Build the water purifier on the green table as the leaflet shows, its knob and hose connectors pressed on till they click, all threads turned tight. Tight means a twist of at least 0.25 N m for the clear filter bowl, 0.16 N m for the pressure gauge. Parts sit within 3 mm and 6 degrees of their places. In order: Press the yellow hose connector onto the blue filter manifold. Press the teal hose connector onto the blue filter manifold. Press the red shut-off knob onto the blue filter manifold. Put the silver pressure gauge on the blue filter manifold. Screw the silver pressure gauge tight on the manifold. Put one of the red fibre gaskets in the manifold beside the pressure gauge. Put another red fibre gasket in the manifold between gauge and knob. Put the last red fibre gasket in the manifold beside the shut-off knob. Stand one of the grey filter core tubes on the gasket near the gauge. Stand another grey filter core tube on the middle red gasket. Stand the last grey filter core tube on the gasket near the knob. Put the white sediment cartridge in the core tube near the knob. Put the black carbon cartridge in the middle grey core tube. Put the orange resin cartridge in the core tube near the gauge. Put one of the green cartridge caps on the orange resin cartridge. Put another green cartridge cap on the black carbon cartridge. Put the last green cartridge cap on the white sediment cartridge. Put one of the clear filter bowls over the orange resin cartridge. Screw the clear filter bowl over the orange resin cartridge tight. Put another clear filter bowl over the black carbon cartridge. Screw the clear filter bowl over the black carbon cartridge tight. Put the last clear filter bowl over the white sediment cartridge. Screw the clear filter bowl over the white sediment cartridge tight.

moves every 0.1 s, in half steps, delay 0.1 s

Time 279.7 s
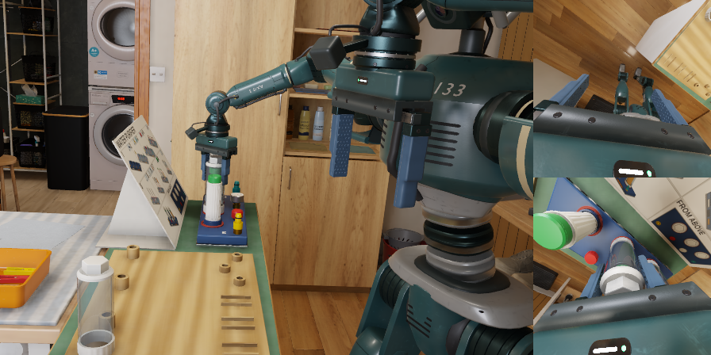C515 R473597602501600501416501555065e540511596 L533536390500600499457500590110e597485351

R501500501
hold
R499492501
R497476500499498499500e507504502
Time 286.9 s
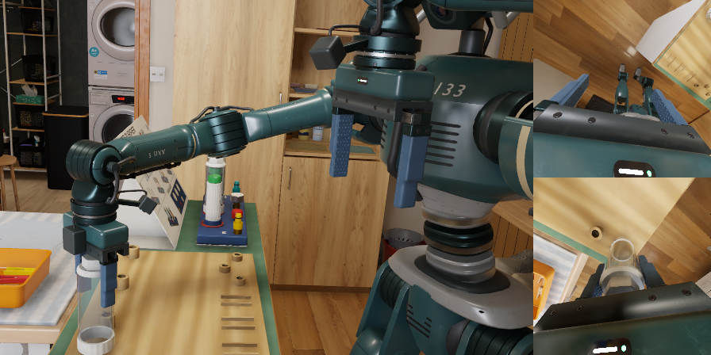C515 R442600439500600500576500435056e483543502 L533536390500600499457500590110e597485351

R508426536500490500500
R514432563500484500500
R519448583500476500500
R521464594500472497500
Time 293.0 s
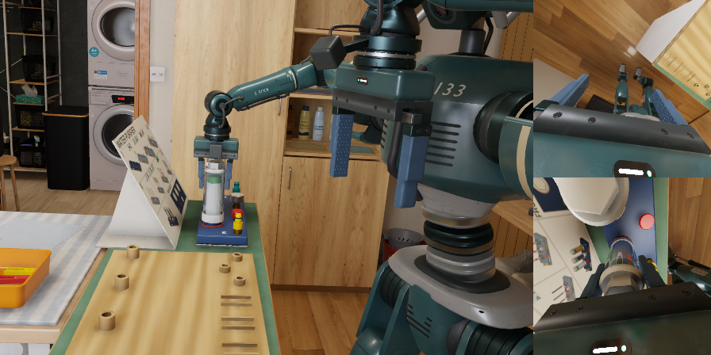C515 R475595578501600501599500485056e543515597 L533536390500600499457500590110e597485351

R499500499499616501500
R499500499497614503500e503498500
R499500499498616504500
R500500500498618504500e503500500
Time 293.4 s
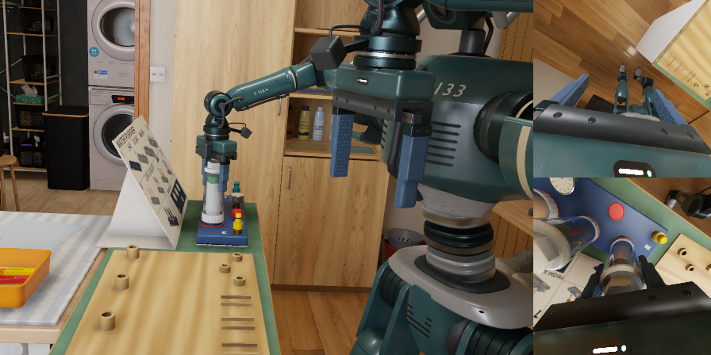C515 R475595578501600501554500416056e542515597 L533536390500600499457500590110e597485351

R499500501498616504500
R499500501498616504500
R499500501500616503500e500502500
R499500501500618503500
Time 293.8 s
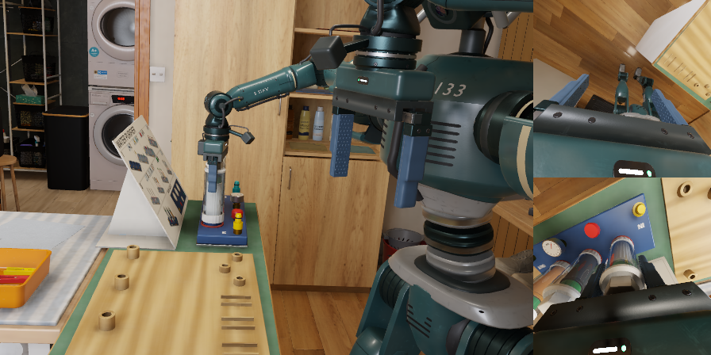C515 R475595578501600500472500404056e542514597 L533536390500600499457500590110e597485351

R499500501500616503500
R499500501500616503500e503500500
R499500501500618503500
R499500501500616503500
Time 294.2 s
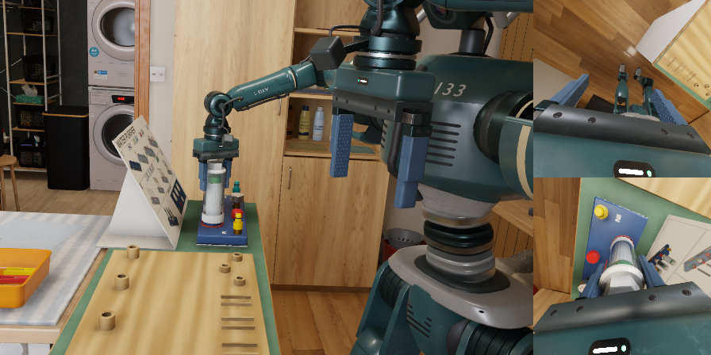C515 R475595578501600500405501468056e542514597 L533536390500600499457500590110e597485351

R499500501500616503500
R499500501500618503500e500502500
R499500501500618503500
R499500501500616503500
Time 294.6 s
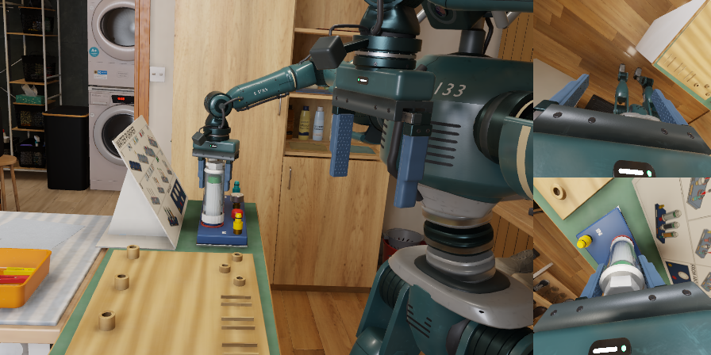C515 R475595578501600500414501551056e542514597 L533536390500600499457500590110e597485351

R499500501500608503500e503500500
R499500501500570503500
hold
hold
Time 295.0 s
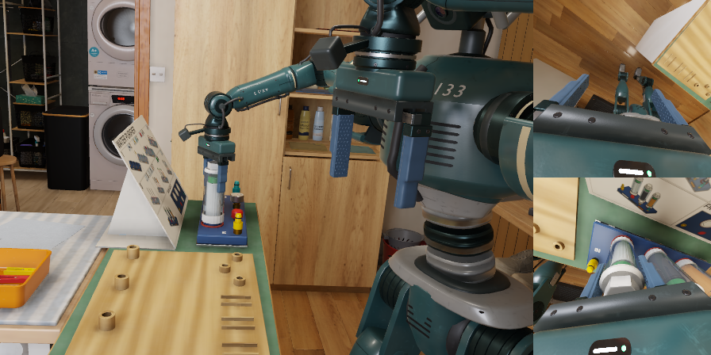C515 R475595578501600500442501581056e542514597 L533536390500600499457500590110e597485351

hold
R500500500501500501511
hold
hold
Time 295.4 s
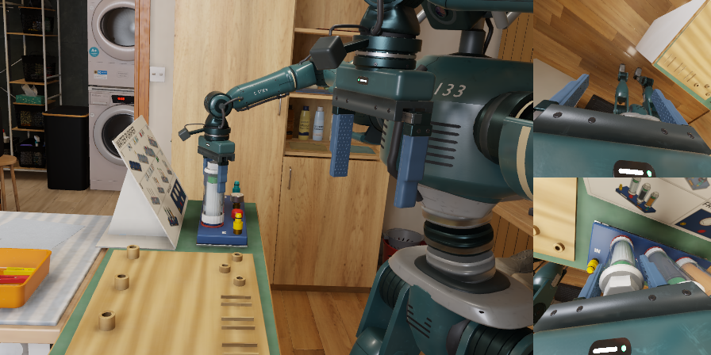C515 R475595578501600500442500581067e542514597 L533536390500600499457500590110e597485351

hold
R500500500500474500500
R500500500500428500500
R500500500500394500500
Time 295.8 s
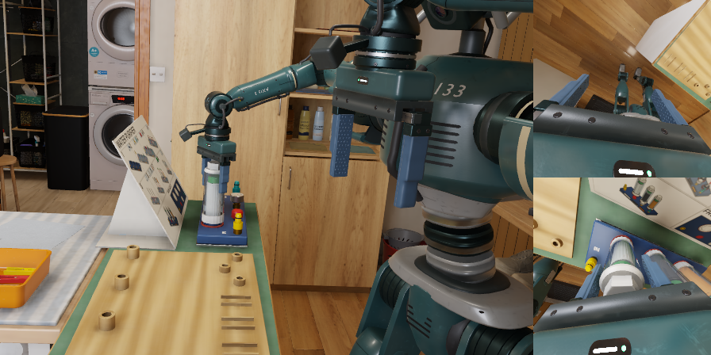C515 R475595578500600500418500557067e542514597 L533536390500600499457500590110e597485351

R500500500500382500500e504504502
R500500500500382500500
R500502500501380499500
R500502500503380500500
